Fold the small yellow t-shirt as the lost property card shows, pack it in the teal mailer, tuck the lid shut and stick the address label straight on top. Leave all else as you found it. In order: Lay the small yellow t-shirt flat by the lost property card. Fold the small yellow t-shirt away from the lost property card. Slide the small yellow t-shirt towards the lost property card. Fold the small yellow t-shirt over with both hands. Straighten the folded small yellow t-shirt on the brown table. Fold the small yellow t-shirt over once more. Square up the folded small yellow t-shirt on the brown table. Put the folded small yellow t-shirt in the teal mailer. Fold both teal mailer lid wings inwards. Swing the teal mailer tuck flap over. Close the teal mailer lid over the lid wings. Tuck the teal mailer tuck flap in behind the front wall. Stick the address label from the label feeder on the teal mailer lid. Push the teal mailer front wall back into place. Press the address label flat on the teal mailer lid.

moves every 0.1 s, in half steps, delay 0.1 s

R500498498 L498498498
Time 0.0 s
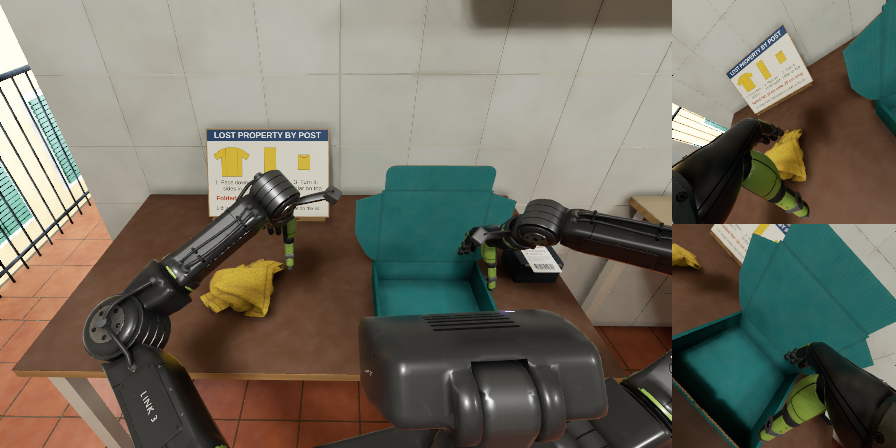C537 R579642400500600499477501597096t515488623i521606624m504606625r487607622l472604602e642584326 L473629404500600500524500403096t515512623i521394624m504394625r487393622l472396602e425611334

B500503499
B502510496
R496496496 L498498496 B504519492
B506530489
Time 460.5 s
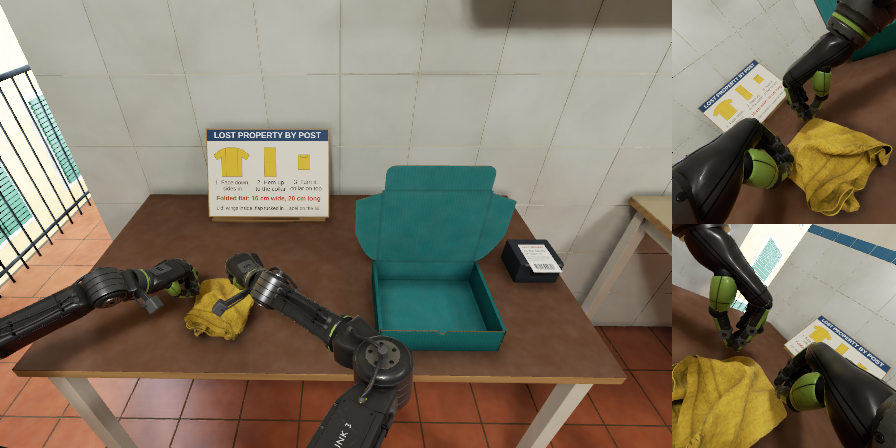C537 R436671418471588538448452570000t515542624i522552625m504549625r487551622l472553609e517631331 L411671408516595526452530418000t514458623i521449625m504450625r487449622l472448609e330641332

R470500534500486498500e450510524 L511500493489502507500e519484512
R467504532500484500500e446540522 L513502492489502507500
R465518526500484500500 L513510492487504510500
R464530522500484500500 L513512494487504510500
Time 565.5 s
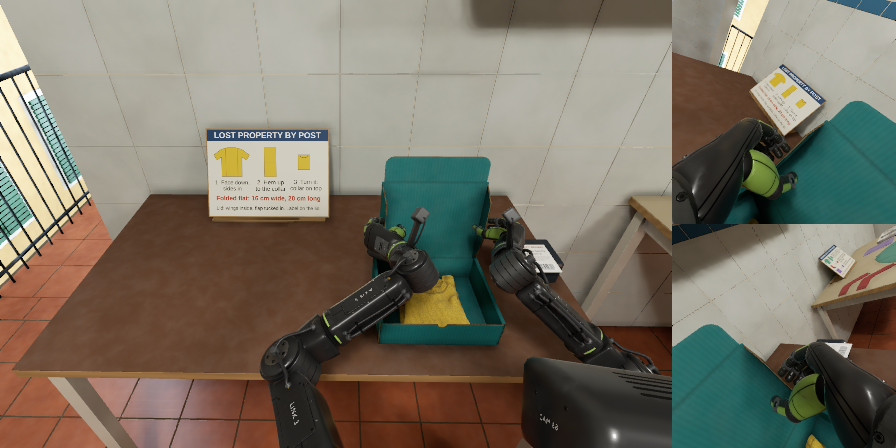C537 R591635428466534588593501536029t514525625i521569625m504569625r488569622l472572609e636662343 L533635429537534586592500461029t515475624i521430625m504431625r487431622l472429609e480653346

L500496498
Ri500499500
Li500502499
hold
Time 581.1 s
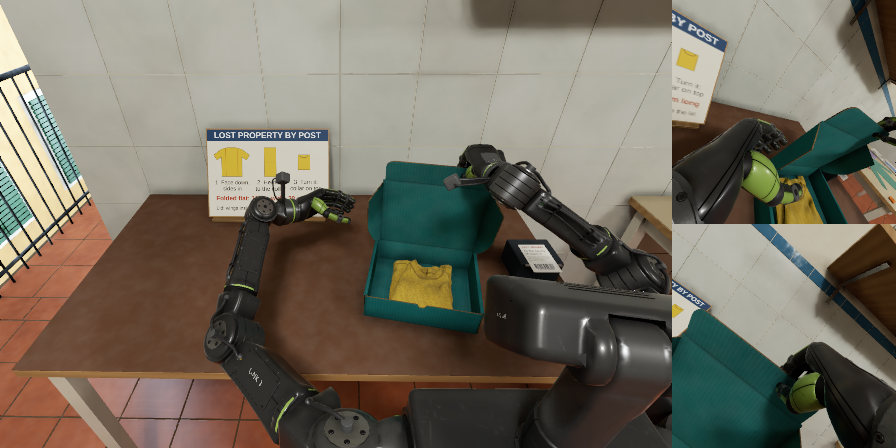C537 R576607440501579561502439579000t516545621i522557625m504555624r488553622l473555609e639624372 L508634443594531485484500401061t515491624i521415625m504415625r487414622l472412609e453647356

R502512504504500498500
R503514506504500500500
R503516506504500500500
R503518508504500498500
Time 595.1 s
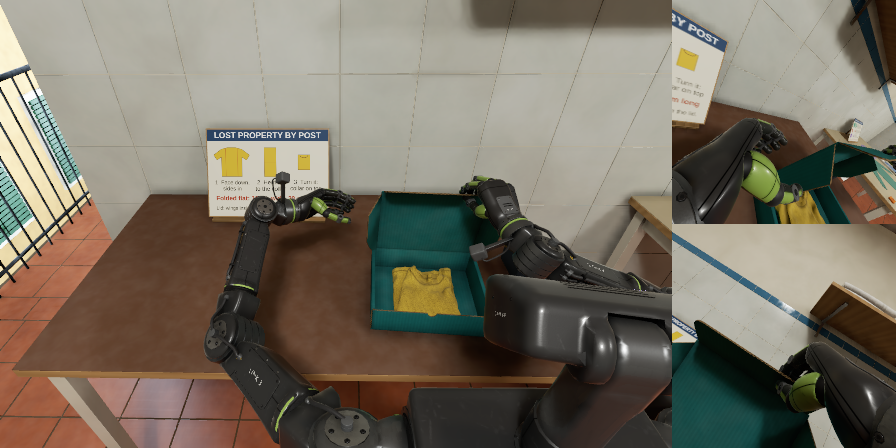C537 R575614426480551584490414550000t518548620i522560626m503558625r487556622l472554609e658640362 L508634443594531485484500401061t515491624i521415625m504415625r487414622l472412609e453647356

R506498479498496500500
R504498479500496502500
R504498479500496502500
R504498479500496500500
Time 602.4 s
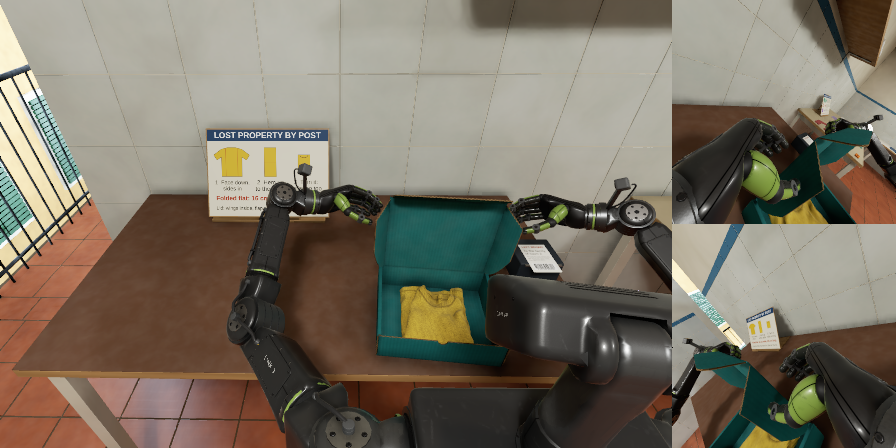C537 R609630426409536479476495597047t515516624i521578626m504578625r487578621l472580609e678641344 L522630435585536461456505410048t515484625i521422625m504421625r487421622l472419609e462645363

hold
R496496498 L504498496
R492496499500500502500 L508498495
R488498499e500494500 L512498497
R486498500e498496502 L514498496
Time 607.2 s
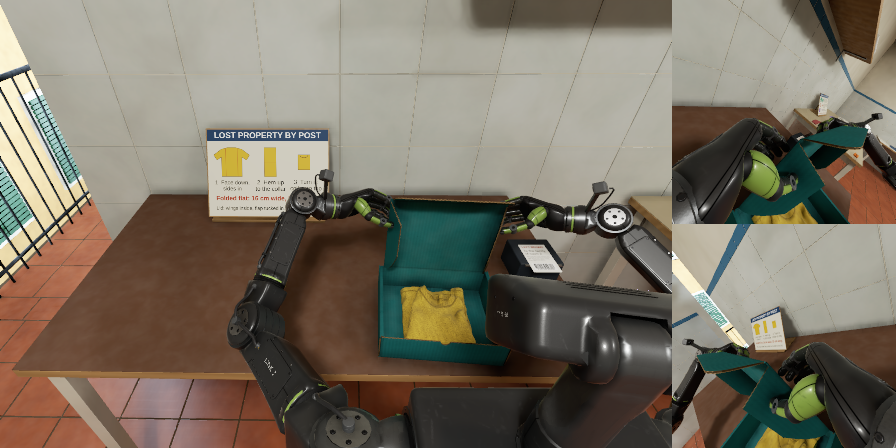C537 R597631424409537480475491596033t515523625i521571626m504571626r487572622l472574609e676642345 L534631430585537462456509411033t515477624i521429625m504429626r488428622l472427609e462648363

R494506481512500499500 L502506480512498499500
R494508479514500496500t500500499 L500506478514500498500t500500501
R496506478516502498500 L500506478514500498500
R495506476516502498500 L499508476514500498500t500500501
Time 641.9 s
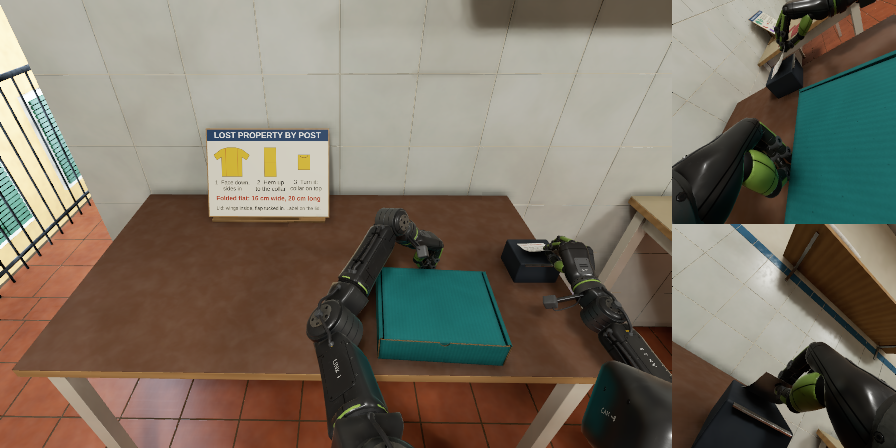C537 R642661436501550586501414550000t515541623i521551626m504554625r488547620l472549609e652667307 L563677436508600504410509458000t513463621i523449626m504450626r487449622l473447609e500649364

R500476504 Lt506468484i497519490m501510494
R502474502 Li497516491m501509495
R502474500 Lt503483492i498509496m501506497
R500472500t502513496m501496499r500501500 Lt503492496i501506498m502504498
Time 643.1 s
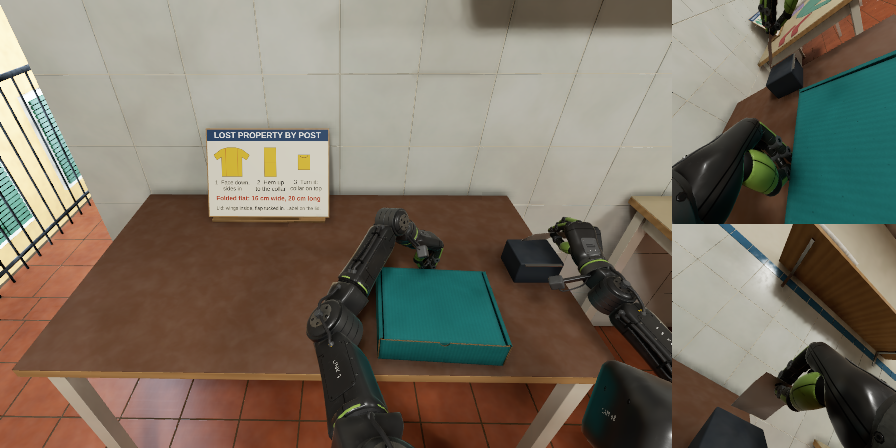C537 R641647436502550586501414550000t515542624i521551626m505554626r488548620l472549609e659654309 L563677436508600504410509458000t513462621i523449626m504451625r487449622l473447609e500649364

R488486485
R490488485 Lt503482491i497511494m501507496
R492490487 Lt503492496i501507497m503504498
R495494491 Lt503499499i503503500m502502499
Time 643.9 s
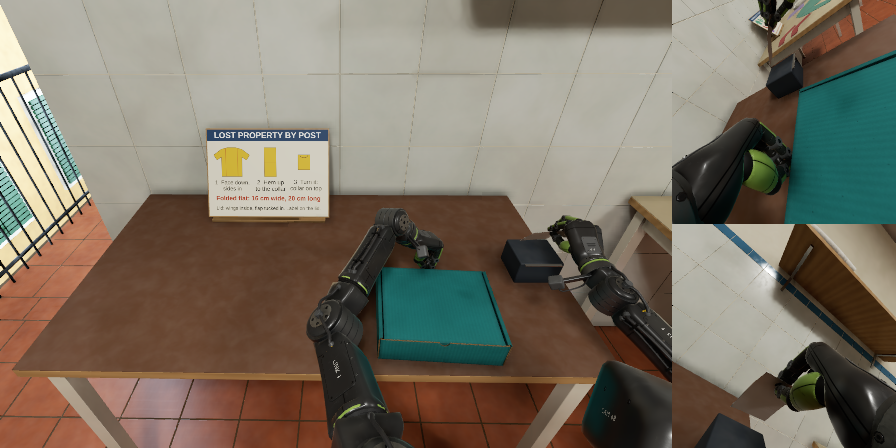C537 R638643433502550586501414550000t515542624i521551626m505554626r488548620l472549609e662653308 L563677436508600504410509458000t513457619i523451625m504451625r487449622l473447609e500649364

R497496492 Lt502488496i499507498m500504498
R489496487 Lt504473488i497516493m501508495
R478496480 Lt506467483i496520490m501510494
R471496473500502502500 Lt504477488i500515492m501507495
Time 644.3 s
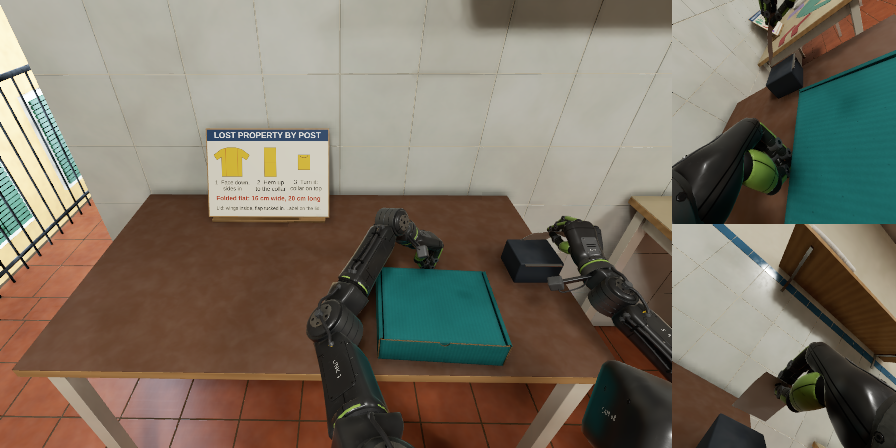C537 R637643432502550586501414550000t515541624i521551626m504553625r488549620l472549609e663653307 L563677436508600504410509458000t513457619i521452625m504452625r487449622l473447609e500649364

R464496468 Lt505485493i504509496m501505497
R460496466500504502500 Lt504494497i504504499m502503499
R458496466 Lt503503500i504500500m501501499
R454496467502502500500e496510498 Lt500509502i500495502m500500501
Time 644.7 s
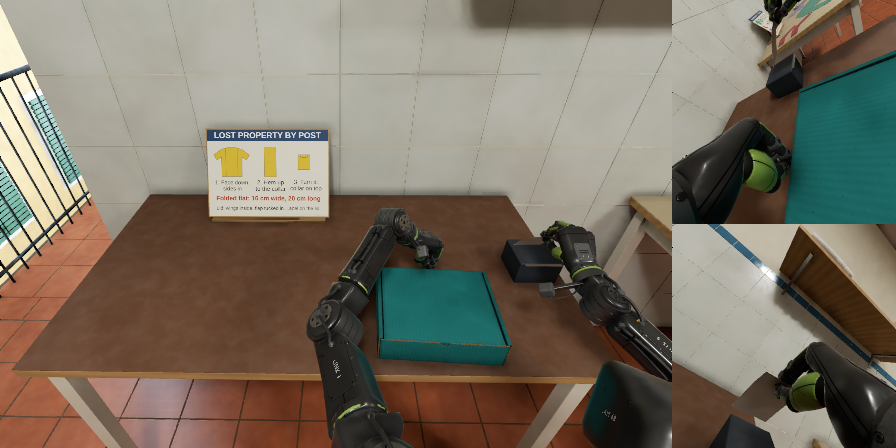C537 R629643426503550586503414550000t515541624i521551626m504553625r488549620l472549609e663656306 L563677436508600504410509458000t513454619i523453624m504450625r487449622l473447609e500649364

R454496469502502500500 Lt500508502m499500500
R454496469500504502500 Lm499500500
R454498469 Lt501497500i500502500m500502499
R454498471500504500500 Lt503481493i498512495m501506497
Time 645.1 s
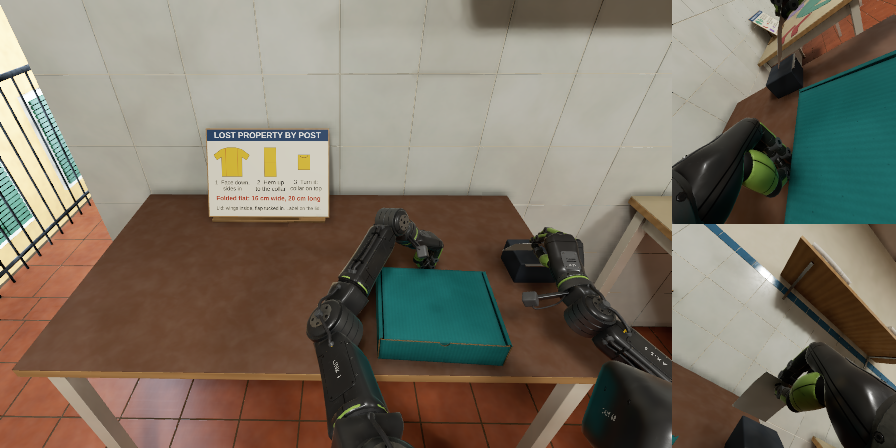C537 R619643419504550587504413550000t515541624i521551626m504553625r488549620l472549609e662659306 L563677436508600504410509458000t513463621i523449626m503450625r487449622l473447609e500649364

R455498473 Lt505468484i497519490m502509494
R452500471500502502500
R454502471500504502500e479510508 Lt503482491i498510495m501506496
R452502471e477508511 Lt503491496i502507498m500505498
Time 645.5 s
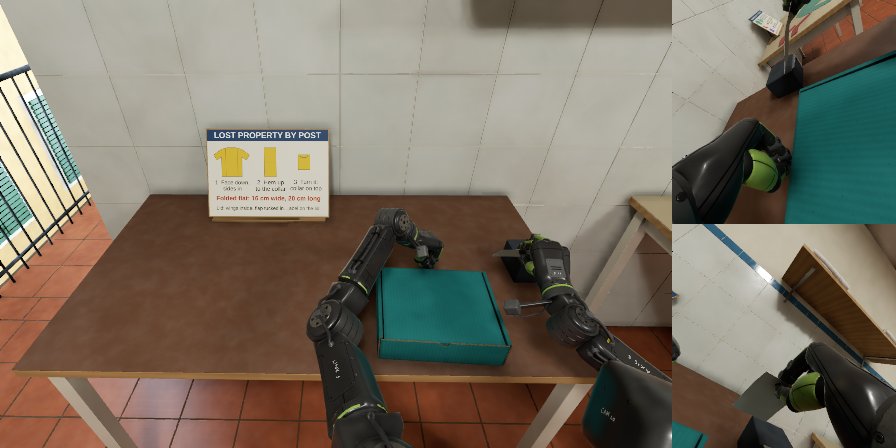C537 R609643413506550587506413549000t515541624i521551626m504553625r488549620l472549609e658662307 L563677436508600504410509458000t512454619i520453624m504450625r487449622l473447609e500649364

R453502473500504500500e473510511 Lt502500499i501501500m499503499
R453504473500504502500e469514512 Lt499509502i498494502m500501500
R451504473500504502500e467512512 Lt499510502i498494501
R451506473498504500500 Li500495502
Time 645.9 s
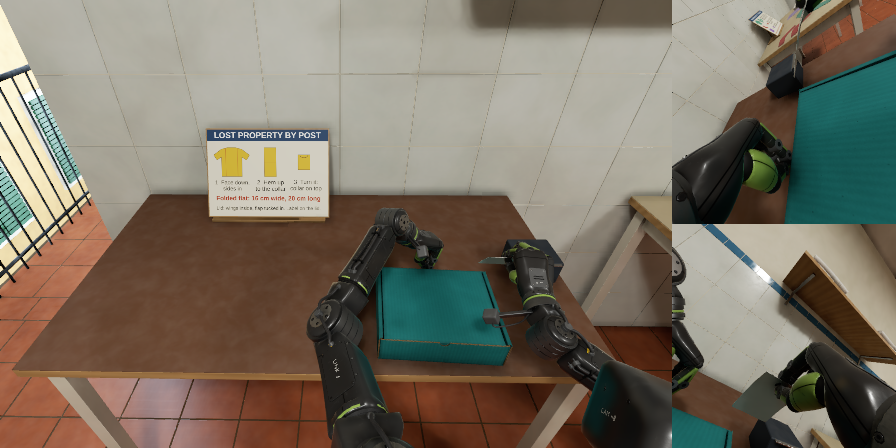C537 R599644408508550586508413549000t515541624i521551626m504553625r488549620l472549609e652664309 L563677436508600504410509458000t513456619i523454624m504450625r487449622l473447609e500649364

R451506477500504500500
R451508479500504502500 Lt501497500i501499501m500501500
R452506481 Lt503481493i499509496m500505497
R450504483500502500500 Lt505468484i498518491m501509495
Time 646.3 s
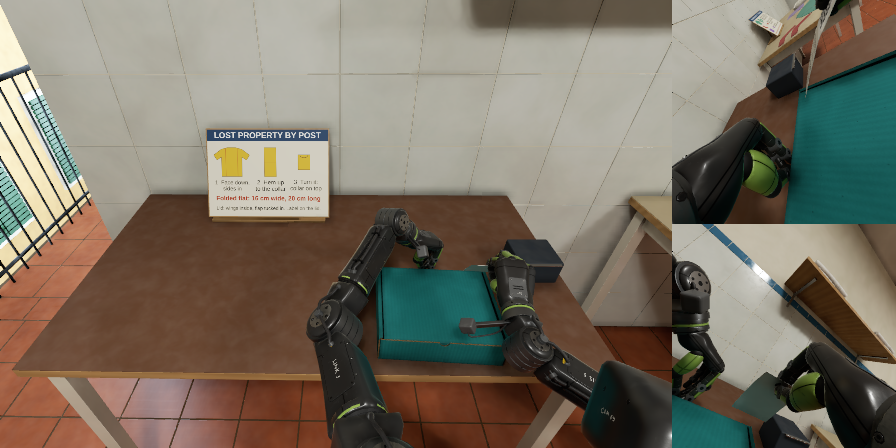C537 R590646404510550586510413549000t515541624i521551626m504553625r488549620l472549609e644667311 L563677436508600504410509458000t512463621i523451625m504451625r487449622l473447609e500649364

R450506485500502500500e462496516 Li497515492
R448508488t503512496i499489495r500501500e468484520 Lt504482491i499510495m501507496
R449508492e470476521 Lt504491495i503506497m499505497
R447508496e466470524 Lt502499499i502500500m499503498
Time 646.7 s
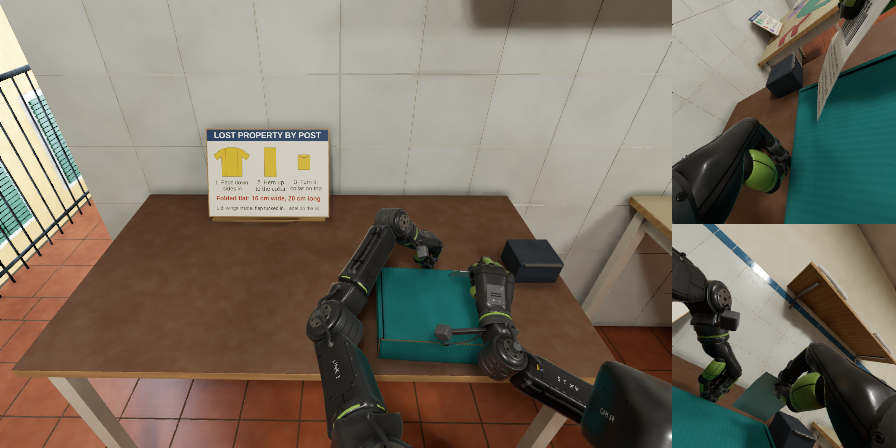C537 R577648400511550586511414549000t515541624i521551626m504553625r488549620l472549609e636667314 L563677436508600504410509458000t512454619i521454624m505449625r487449622l473447609e500649364

R451510497e468470522 Lt500508502i499493503m499501500
R456508499e470470519 Lt500509503i499493503
R464506500e474472517
R472504499e477478513 Lt501500500i499502499m501502499
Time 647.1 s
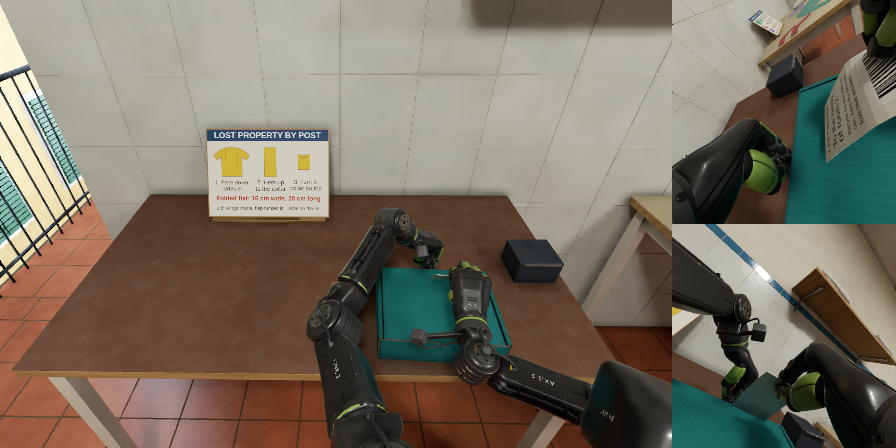C537 R568650400511550586511413549000t515541624i520551625m504553625r488549620l472549609e630661319 L563677436508600504410509458000t513457619i523452625m503450625r487449622l473447609e500649364

R482502498e483486508 Lt503482493i498511495m501505497
Re492490505 Lt505468484i497518491m501509495
Lt505471485
Lt504482491i498510495m501506497
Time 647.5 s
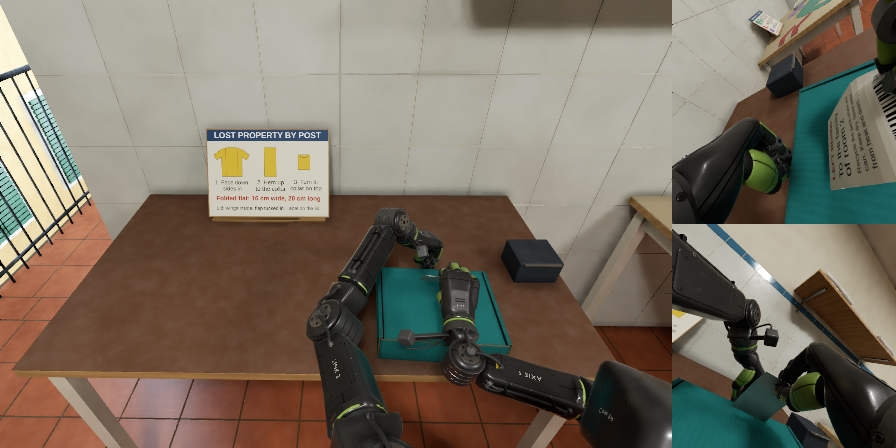C537 R562651401511550586511413549000t515541624i520551625m504553625r488549620l472549609e626657321 L563677436508600504410509458000t513455619i522453624m504451624r487449622l473447609e500649364

R500498498 Lt503491495i501507497m502504498
Lt502499499i501502500m501502499
Lt499509502i498495502m501500500
R502498496 Lt499509502i499496501m500500501
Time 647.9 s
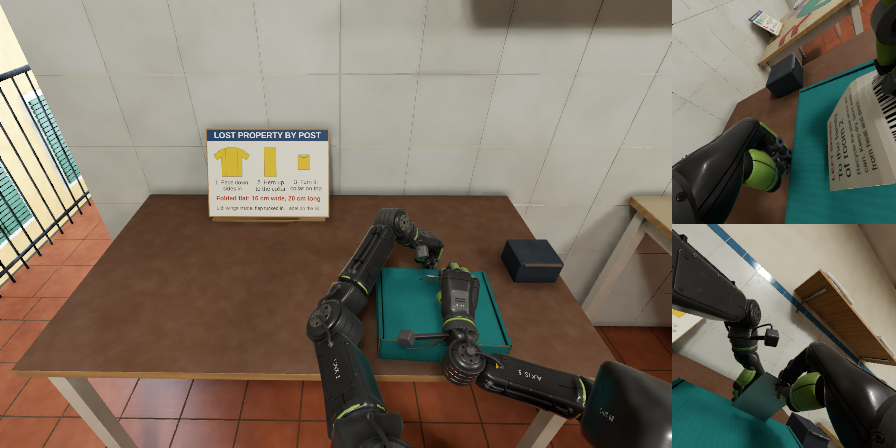C537 R562651401511550586511413549000t515541624i520551625m504553625r488549620l472549609e626657321 L563677436508600504410509458000t514454619i524453624m504450625r487449622l473447609e500649364

Li500497501m500499500
R502500498 Lt500505502m499500500
R502502498 Lt501497500i501499501m500502499
R502506498 Lt503481493i499510496m501506497
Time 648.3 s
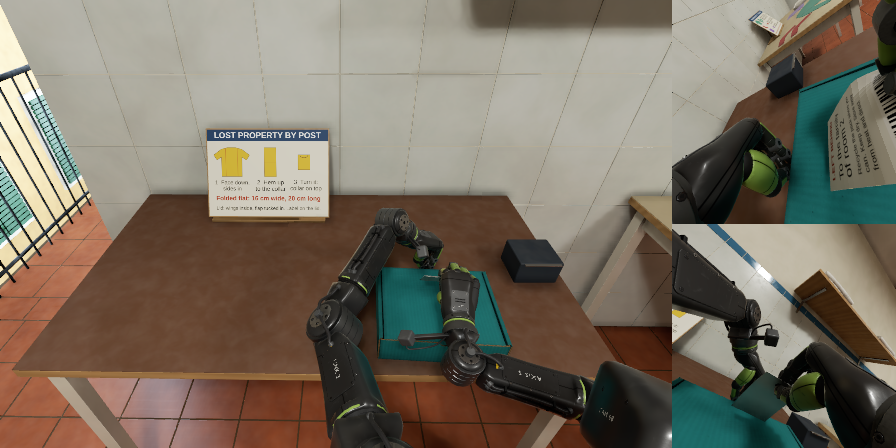C537 R562651401511550586511414549000t515541624i520551625m504553625r488549620l472549609e627657321 L563677436508600504410509458000t512462621i523450625m504450625r487449622l473447609e500649364

R502508498 Lt506468484i497518491m501509495
R502510498 Lm501509495
R502510496498500500500 Lt503483491i498510495m501507496
R501510494 Lt503491495i502506497m502505497
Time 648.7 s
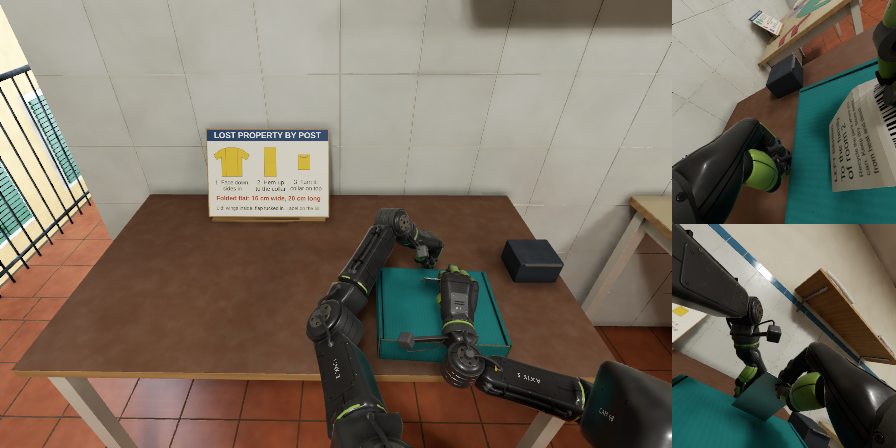C537 R562654401511550586511414549000t515541624i520551625m504553625r488549620l472549609e627658320 L563677436508600504410509458000t512454619i520454624m503451625r487449622l473447609e500649364

R501508492 Lt502500499i501500500m501503498
R501508492 Lt499509502i499493503m500501500
R501510490 Lt499510503i499493503m500501500
R501510488
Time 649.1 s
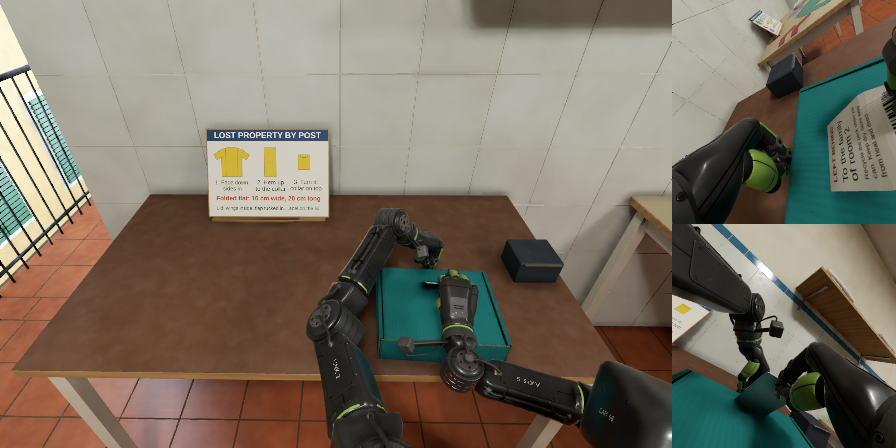C537 R562656400511551585511414550000t515541624i520551625m504553625r488549620l472549609e627660319 L563677436508600504410509458000t513455619i523453624m504450625r487449622l473447609e500649364

R501510488 Li500499500
R501508488 Lt501489496i499508497m500503498
R501508490 Lt504474488i497516493m501507496
R501510490 Lt505466482i497519490m501510495
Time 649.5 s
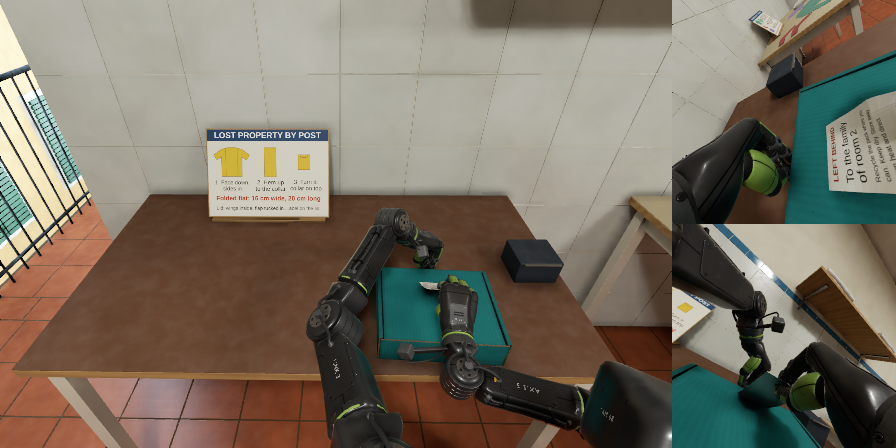C537 R562659398511551585511414550000t515541624i520551625m504553625r488550620l472549609e627662319 L563677436508600504410509458000t513461621i523451625m504451625r487449622l473447609e500649364

R501512490 Lt504476488i499514493m501508496
R501510490 Lt505485493i504510496m501506497
R499510492 Lt504494497i504505499m502503498
R499510492 Lt502502500i503500500m501501499
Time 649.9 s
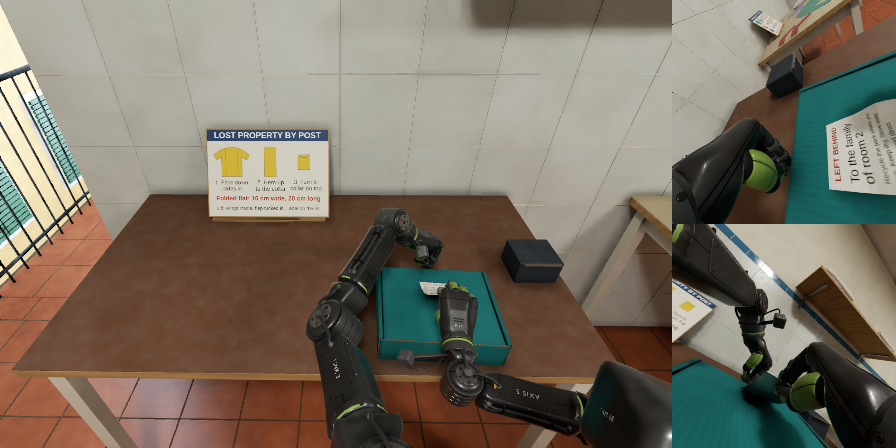C537 R562662396511551585511414550000t515541624i520551625m504553625r488550620l472549609e627664318 L563677436508600504410509458000t511455619i519453624m503451625r487449622l473447609e500649364

R499510492 Lt500509502i499495502m500499500
R501510490e502500500
R501512492
R501510492 Lt502489496i499507497m500504498
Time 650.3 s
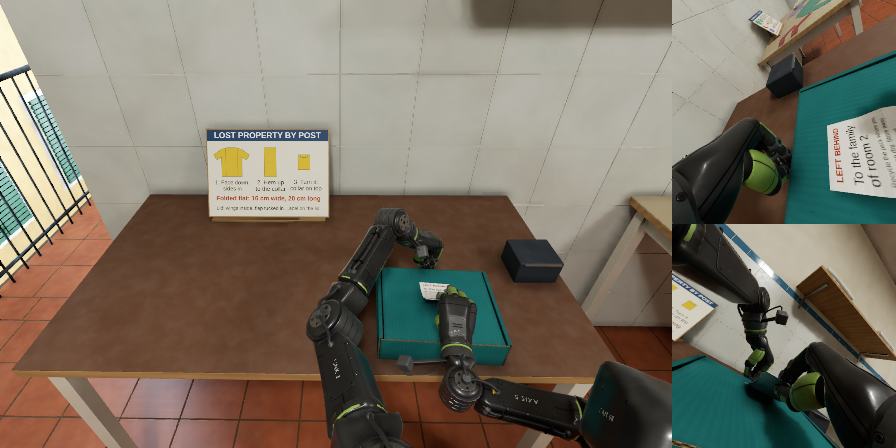C537 R562664395511551585511414550000t515541624i520551625m504553625r488550620l472549609e627665317 L563677436508600504410509458000t513461621i523450626m504450625r487449622l473447609e500649364

R501510492 Lt504474489i498516493m501508496
R501506494 Lt506466482i497519489m501510494
R502504496 Lt505477488i500514493m501507496
R500502496t502512496r500501500 Lt505485493i504510496m502505498
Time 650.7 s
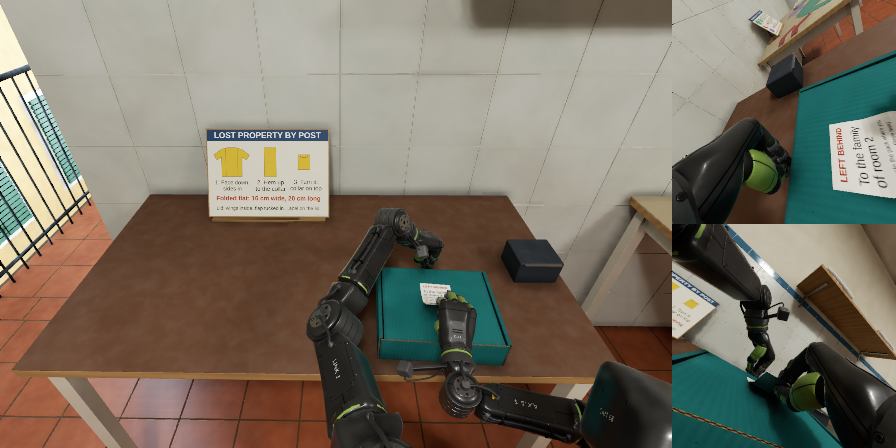C537 R562667394511551585511414550000t515541624i520551625m504553625r488550620l472549609e628666317 L563677436508600504410509458000t511456619i517452624m503451624r487449622l473447609e500649364

Lt504495497i504505499m502503499
Lt502503500i503500500m501501500
Lt500509502i499495502m500499500
Lm500499500
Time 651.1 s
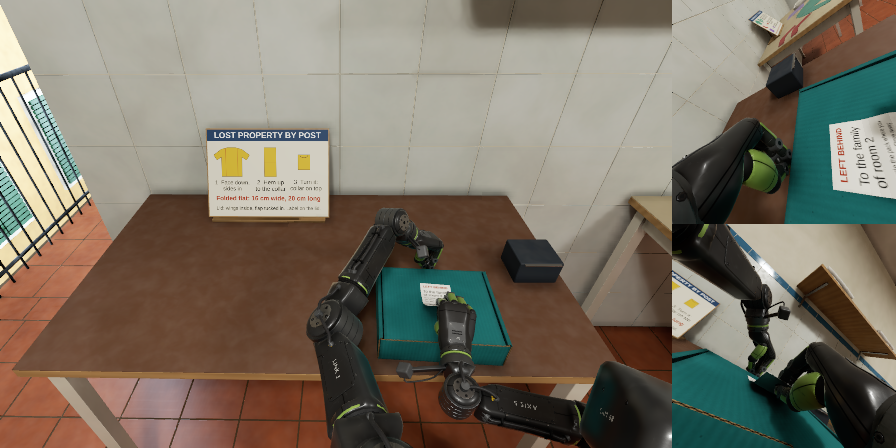C537 R562667393511551585511414550000t515541624i520551625m504553625r488550620l472549609e628666316 L563677436508600504410509458000t513455619i524454624m503450625r487449622l473447609e500649364

hold
Lt501497500i500501500m500502500
L500494500t503485495i499508496m501505497
L496488504500498500500t505473488i498515492m501508495
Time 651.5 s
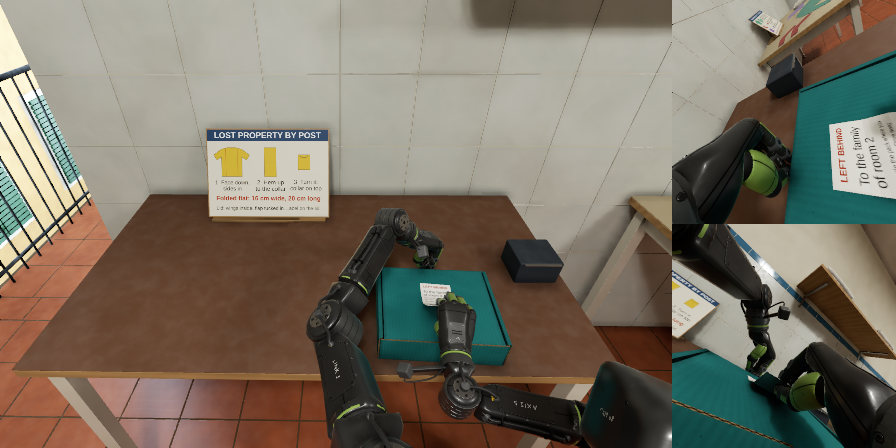C537 R562667393511551585511414550000t515541624i520551625m504553625r488550620l472549609e628666316 L563677436508600504410509458000t513463621i522450626m503450625r487449622l473447609e500649364

L495480507t504476489i498513493m501506496
R502498498 L494472505498498502500t503489496i500504498m500501499r500497500l500498500
L498466500t503506502i504494501m500493501r500493500l500494500
L503460494496500504500t502512503i504487503m500490501r500492500l499492500
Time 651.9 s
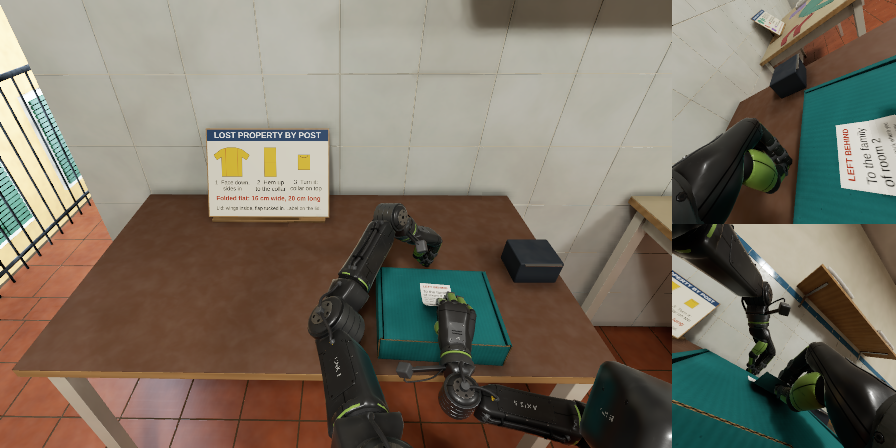C537 R562667393511551585511414550000t515541624i520551625m504553625r488550620l472549609e628666316 L562674438507600503410508457000t511456619i517451624m503450625r487449622l473447609e501647365

L509462487494498505500t501516503i503486502m499489501r500492500l500494500
L510466481494498503500t500511502i501491501m500493500l500494500
L509476475494498503500t501505501r500496500
L509486471494500503500t501501501m501499500r500498500l500497500
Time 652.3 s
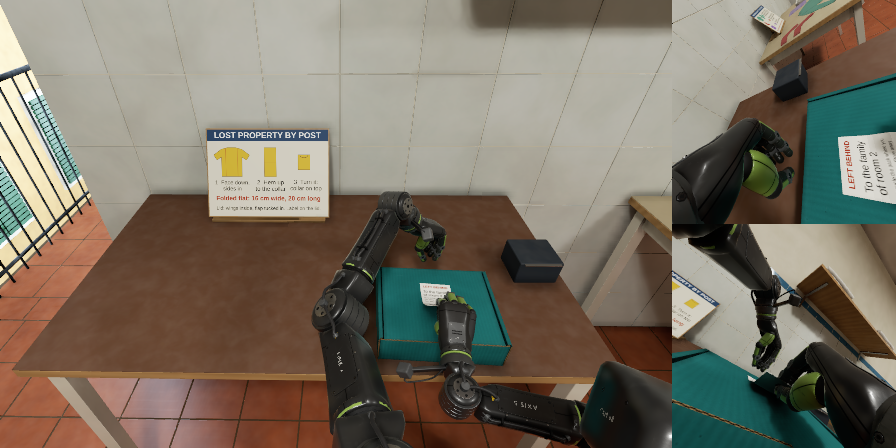C537 R562667393511551585511414550000t515541624i520551625m504553625r488550620l472549609e628666316 L562667436505600500410505456014t513467622i522438627m503440626r487440622l472439609e503643366

L510496467496500502500t501500501l500498500
L512498462496500502500i500500499
L511498458496500502500m500499500r500499500
L511498456496500502500t501500501
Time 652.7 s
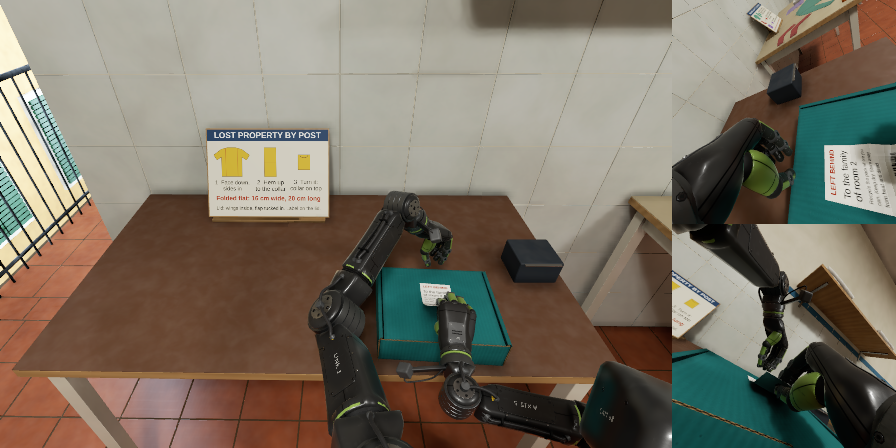C537 R562667393511551585511414550000t515541624i520551625m504553625r488550620l472549609e628666316 L565665429503600497411501455018t514470623i522437626m504438625r487438622l472435609e501644365

L511500458496500502500i499499500r500499500l500499500
L512498460496502502500i499500500
L508502465496502502500
L507508473
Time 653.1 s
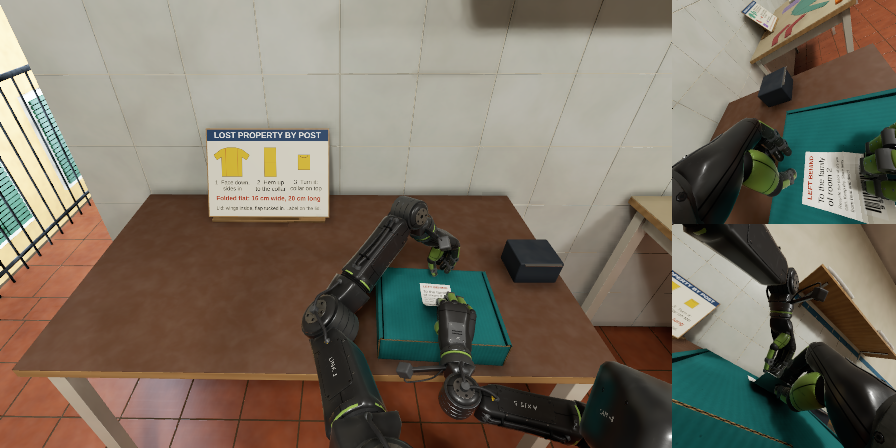C537 R562667393511551585511414550000t515541624i520551625m504553625r488550620l472549609e628666316 L567665421502600494410499456018t515470624i521437626m504437625r487437622l472434609e498646364

L504510481498500500500
L502512486
L503510490
hold
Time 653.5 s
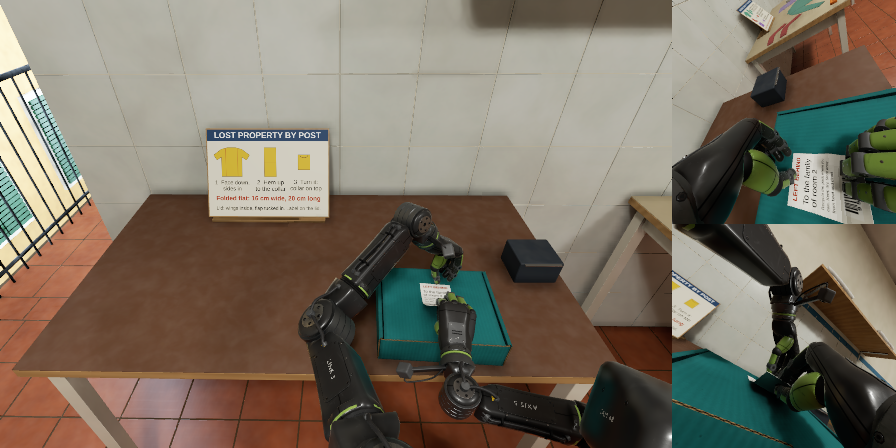C537 R562667393511551585511414550000t515541624i520551625m504553625r488550620l472549609e628666316 L568668416501600493410498456018t515470624i521437625m504437625r487437622l472434609e496648363

hold
hold
L500498498
L500500498
L500502498
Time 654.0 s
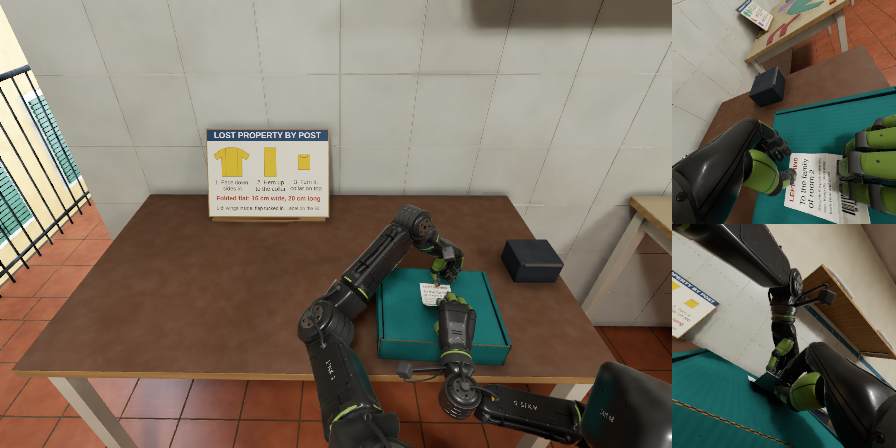C537 R562667393511551585511414550000t515541624i520551625m504553625r488550620l472549609e628666316 L568669416501600493410498456018t515470624i521437625m504437625r487437622l472434609e496649363

L502504498
L502504498
L502504498
L500502498
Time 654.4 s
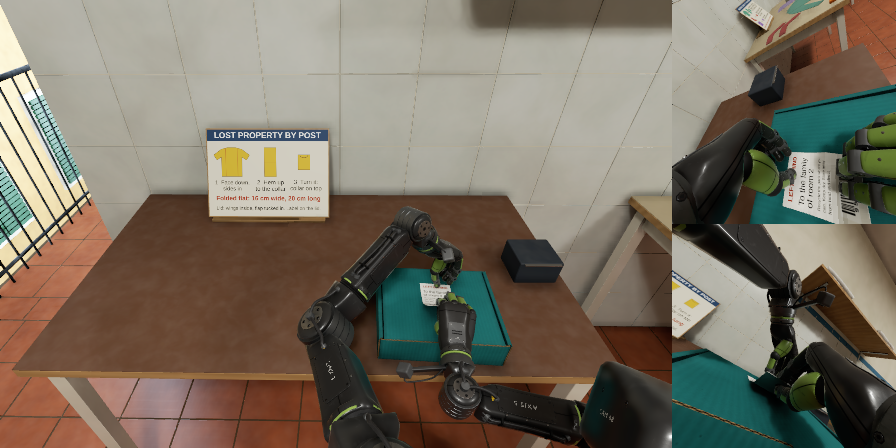C537 R562667393511551585511414550000t515541624i520551625m504553625r488550620l472549609e628666316 L568670416501600492410498456018t515470624i521437625m504437625r487437622l472434609e496650363

L500502498
L500502498
L502502496
L502504496
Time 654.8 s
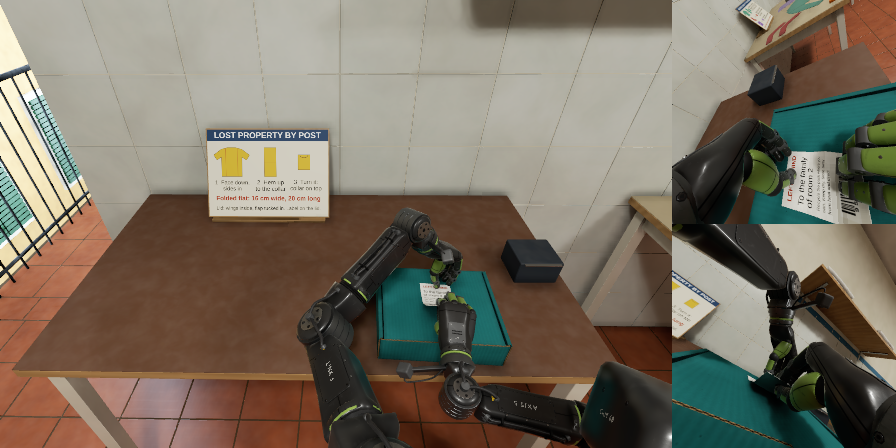C537 R562667393511551585511414550000t515541624i520551625m504553625r488550620l472549609e628666316 L568671416501600493410498456018t515470624i521437625m504437625r487437622l472434609e496650363

L500506498
L500508498
L502498498500500500500m500498501
Li500499500
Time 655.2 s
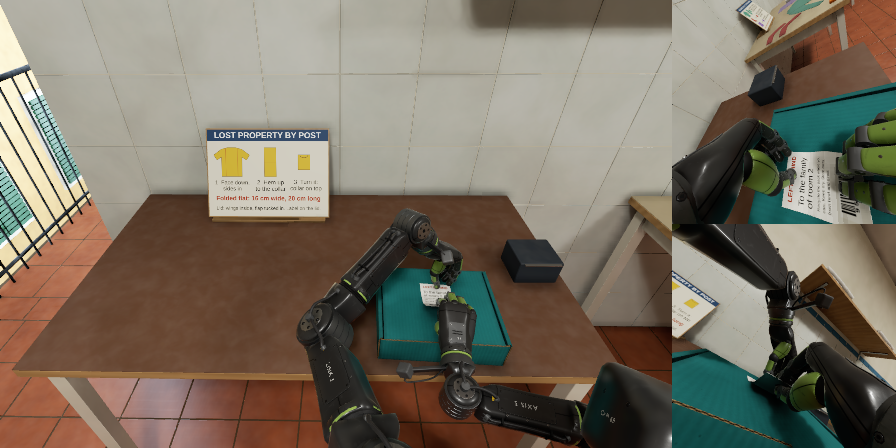C537 R562667393511551585511414550000t515541624i520551625m504553625r488550620l472549609e628666316 L568671416502600493410498456017t515470624i521437625m504438624r487437622l472434609e495650363

hold
L500498496
hold
Lm501498501
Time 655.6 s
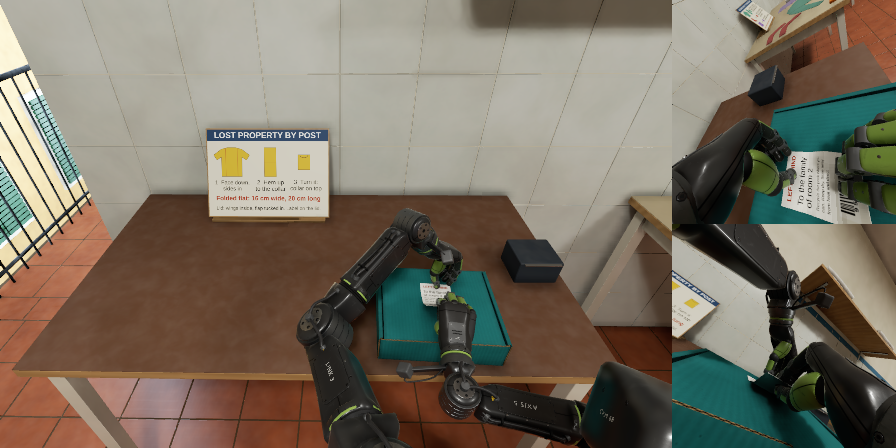C537 R562667393511551585511414550000t515541624i520551625m504553625r488550620l472549609e628666316 L568671416502600493410498456018t515470624i521437625m504437625r487437622l472434609e495650363

hold
L502502496502500500500
L501504494506500497500
L501506492510500497500m500498502
Ri500490496 L501508492509500495500
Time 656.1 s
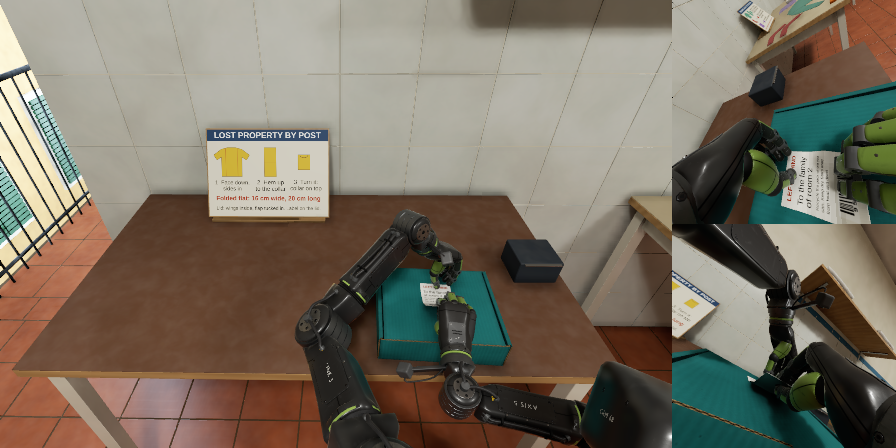C537 R562667393511551585511414550000t515541624i520551625m504553625r488550620l472549609e628666316 L568671416502600495410500456018t515470624i521437625m505437625r487436622l472434609e494651362

L501508494506500497500m499498501
L502510496
Lm499499500
Lt502500500m500501499
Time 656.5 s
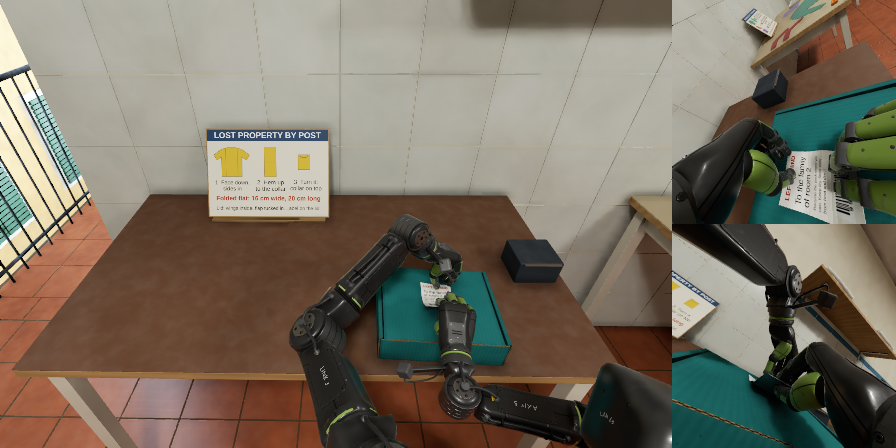C537 R562667393511551585511414550000t515541624i521551625m504553625r488550620l472549609e628666316 L568671415504600500410504456019t514469624i521437625m504435626r487436622l472434609e492652361

Lm500502499
Lt502501501
hold
L502508496t502501501
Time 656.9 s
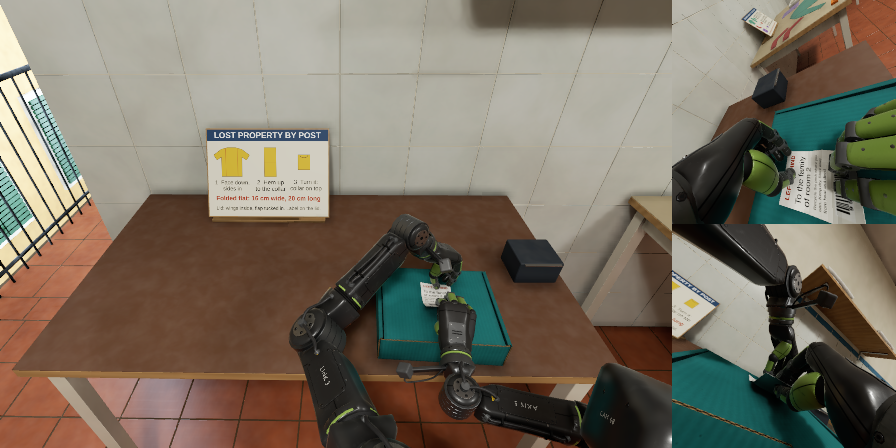C537 R562667393511551585511414550000t515541624i521551625m504553625r488550620l472549609e628666316 L568671416504600500410504456018t514469624i521437625m504436626r487436622l472434609e492652361

Lt503501501
hold
Lt503502501
hold
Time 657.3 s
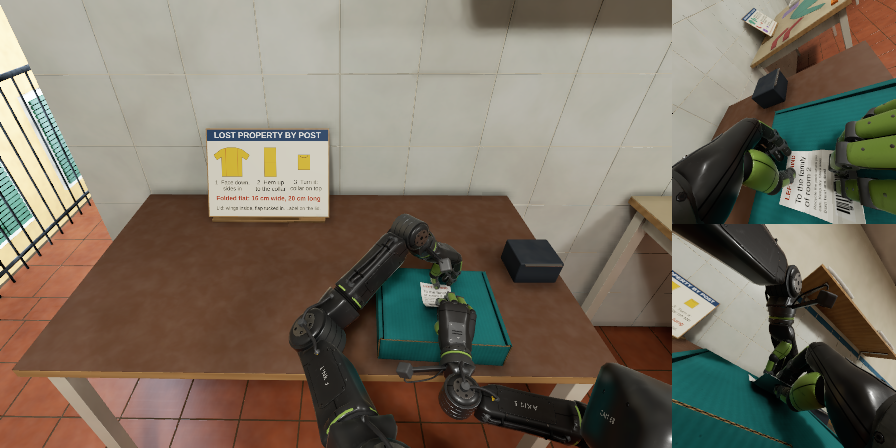C537 R562667393511551585511414550000t515541624i521551625m504553625r488550620l472549609e628666316 L568671416504600500410504456017t514469624i521437625m504437625r487436622l472434609e492652361

Rt502510497i499492497m500496498
R500496498t501504499i500497499m500498499
R500492498500498500500t500499500i500501500m500501500r500501500l500501500 Lt503503500
R501488494496496500500t500497500i500503500m500503500r500503500l500503500
R501488488492496501500t500500499i500499500m500500499r500501500l500501500
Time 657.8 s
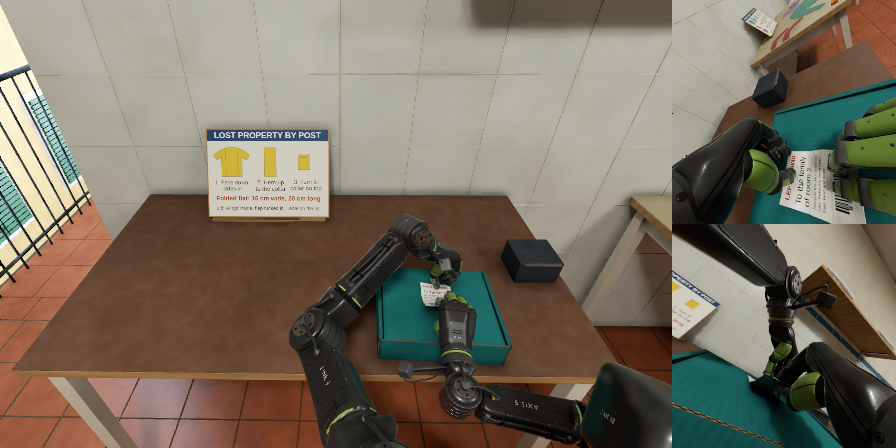C537 R562667393510551585511414550000t515540624i521552626m504554625r488551620l472549609e628666317 L568671416504600500410504456018t515469624i521437625m504437625r487436622l472434609e492652361

R500490484494496501500t500499500i500502500m500502500r500502500l500502500 Lt502503501
R500490482496498500500t501498500i500503500m500503501r500503500l500503500
R500490480498498500500t501489500i500515501m500510501r500510500l499515501 Lt498501501
R498490480498498500500t500495500i500505500m500502501r500505501l500509500
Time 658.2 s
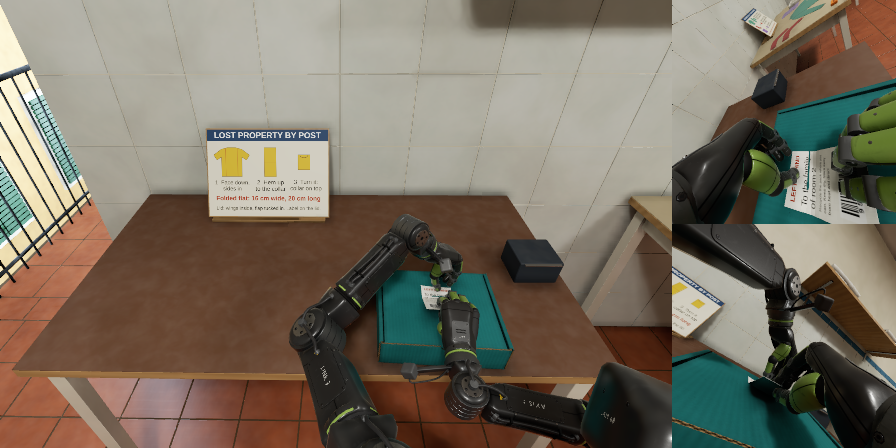C537 R562665391508555583510417554005t515536625i521555626m504557625r488554620l472553609e630665316 L568671415504600500410504456020t520472625i521437625m504437625r487436622l472434609e492652361

R500492478498498500500t500489499i500508500m500507500r500510501l500510500 Lt495500500
R500492478498498500500t500495499i500501499m500502500r499504501l501504500 Lt494499500
R500492480498498500500t500493498i500505499m500505499r499506500l501507500 Lt494499500
R500494482498498500500m500503500 L502510500t493498500
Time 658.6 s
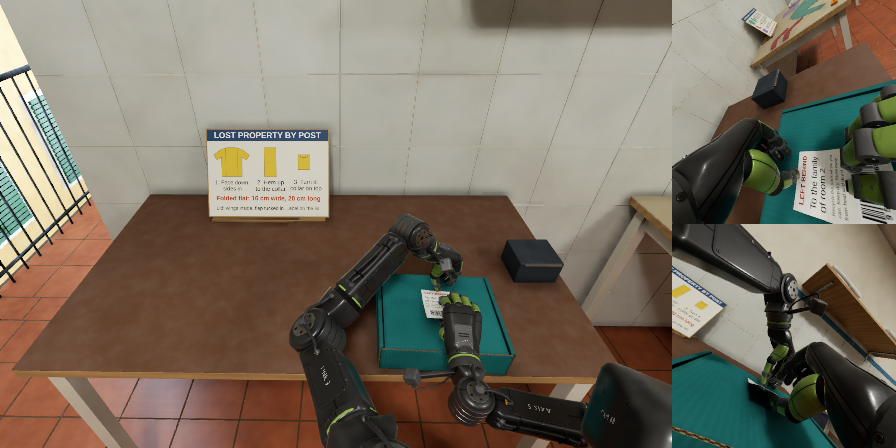C537 R561664387507556583509417555023t515525624i521563626m504563626r488564621l472565609e631666316 L568671415504600500410504456019t517471625i521437625m504437625r487436622l472434609e492652361

R500498486498498500500
R501500490t500499500l500501500 Lt495499499
Rt500501501
R502498498t500502501
